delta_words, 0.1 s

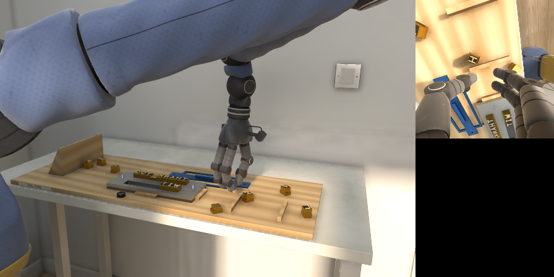R 73 372 949, -6 100 -3, -65 -6 -75, 31, tips 0 -28 176, 15 27 178, -15 26 178. Base. Camera 447, 0 26 97, 100 -1 0

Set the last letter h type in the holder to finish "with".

R right 39 near 9 tipaway 0 open 1t500500500i500501500m500499500 B500500500
